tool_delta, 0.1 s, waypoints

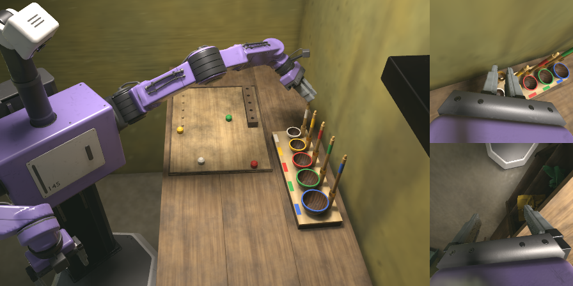R -369 876 443, 0 100 0, 73 0 68, 94. L 334 827 1080, 70 64 -32, -42 0 -91, 20. Base. Camera 1058, 0 70 71, 100 0 0

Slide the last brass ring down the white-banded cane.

R500500500 L497500503500500500480 B500500500
